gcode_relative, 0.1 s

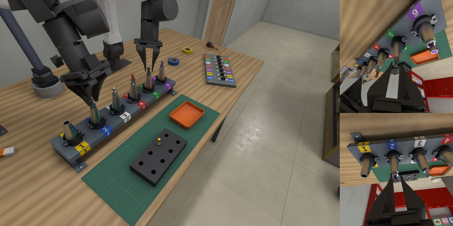R 331 -44 145, 42 2 -91, -5 100 0, 20. L 352 194 146, 23 -36 -90, 85 53 0, 20. Camera 686 -269 472, -32 65 -69, 85 52 9

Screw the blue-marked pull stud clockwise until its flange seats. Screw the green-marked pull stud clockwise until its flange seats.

T1 G91 G1 X0.3 Y-0.6 Z1.1 A0.2 B-0.2 C12.2 S20.5
T2 G91 G1 X-0.2 Y-0.5 Z0.2 A0.0 B-0.1 C12.3 S20.4
